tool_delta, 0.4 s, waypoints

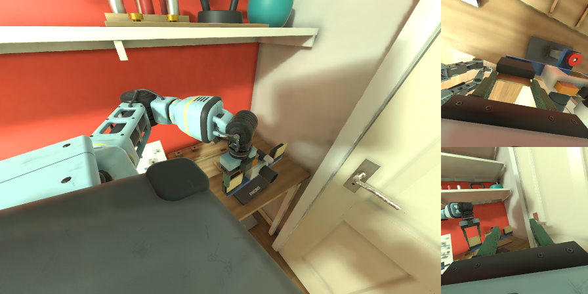R 366 355 -16, 5 -36 93, 100 1 -5, 62. L 53 406 335, -2 100 3, 78 -1 62, 71. Base. Head 51 39. Camera 616, 0 63 78, 100 0 0

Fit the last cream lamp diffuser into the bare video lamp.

R500500500 L500500500500500500515 B500500500
